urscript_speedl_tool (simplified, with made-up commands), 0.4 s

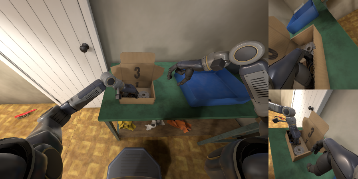R 206 320 329, -23 97 -4, -63 -12 76, 38, tips 15 21 124, 23 74 125, 6 74 125, -10 40 66, -22 39 59. L -25 535 368, 0 100 0, -95 0 -32, 49, tips 15 -11 124, 24 -74 125, 6 -76 125, -10 -43 56, -22 -42 51. Base. Head 0 50. Camera 552, 0 77 64, 100 0 0

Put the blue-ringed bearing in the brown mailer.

right: speedl(in_tool([-0.044, 0.190, -0.170, -0.37, 0.72, -0.32]), a=5)
right: rq_move(149)
right: set_thumb([0.000, -0.006, 0.003])
right: set_index([0.000, 0.003, 0.002])
right: set_middle([0.000, 0.003, 0.002])
right: set_ring([-0.001, 0.000, 0.003])
right: set_little([0.000, 0.000, 0.000])
left: speedl(in_tool([0.000, -0.002, -0.043, 0.00, 0.00, 0.00]), a=5)
left: rq_move(65)
left: set_thumb([0.001, 0.012, 0.000])
left: set_index([0.000, -0.037, -0.002])
left: set_middle([0.000, -0.023, 0.000])
left: set_ring([0.001, 0.006, 0.020])
left: set_little([-0.001, 0.005, 0.015])
set_base([0.000, 0.000, 0.000])
set_head([0.00, 0.00])
